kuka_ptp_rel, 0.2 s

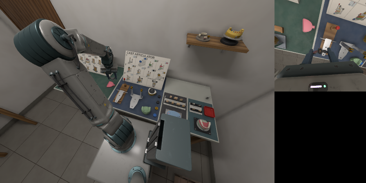R joints 18 27 -51 113 27 52 -10, 293 -379 196, 0 0 -100, -95 -30 0, 48. Torso joints 580. Base. Head -74 54. Camera -55 80 733, 17 -57 -80, -96 -28 0

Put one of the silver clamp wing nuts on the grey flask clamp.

PTP_REL {A1 -2.64, A2 0.17, A3 3.06, A4 -3.23, A5 -1.96, A6 1.75, A7 -5.85}
GRIP(38.5)
